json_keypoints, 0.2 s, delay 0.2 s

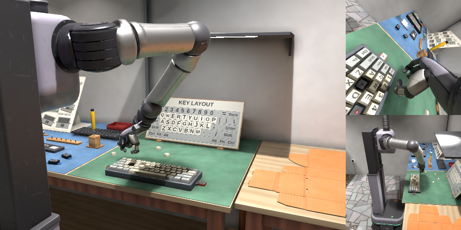R 393 -25 41, 0 0 -100, 16 99 -1, 12, tips 14 22 91, 14 57 92, 5 36 62, -9 34 55. Base. Camera -497 -587 421, 89 39 -22, 40 -92 -1
{"arm": {"points": [393.5, -24.2, 161.3, 390.5, -40.6, 41.4, 395.6, -8.8, 41.2], "thumb": [13.9, 22.0, 90.7], "index": [14.4, 57.2, 91.7], "middle": [5.4, 36.3, 62.0], "ring": [-8.8, 34.2, 55.1]}, "base": [0.0, 0.0, 0.000]}

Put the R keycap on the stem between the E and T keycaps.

{"arm": {"points": [498.6, 20.8, 152.0, 492.9, 5.9, 32.0, 503.9, 36.1, 32.0], "thumb": [13.9, 21.8, 90.7], "index": [14.4, 57.3, 91.7], "middle": [5.4, 36.3, 62.1], "ring": [-8.8, 34.2, 55.2]}, "base": [0.0, 0.2, 0.000]}
